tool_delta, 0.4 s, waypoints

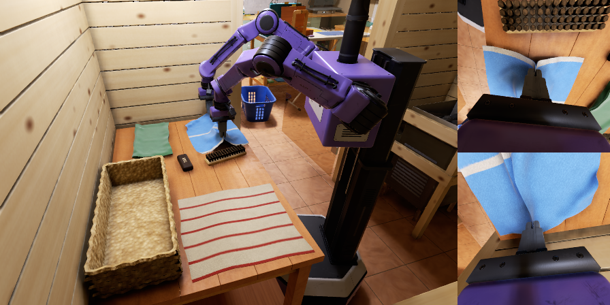R -101 558 1254, 0 100 0, -96 0 -28, 2. L -30 556 1012, 0 100 0, -96 0 -29, 2. Base. Camera 1418, 0 54 84, 100 0 0

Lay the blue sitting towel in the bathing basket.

R549496416497498507499 L541520416497499512499 B500500500
